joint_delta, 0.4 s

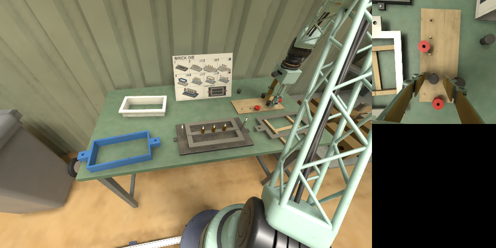R joints 38 43 93 0 44 -120, 689 -519 49, 0 0 -100, 99 -14 0, 64. Torso joints 70. Base. Head -11 48. Camera 57 195 648, 66 -13 -74, -19 -98 0

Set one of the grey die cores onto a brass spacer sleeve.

R499500500498500502458 B500500500
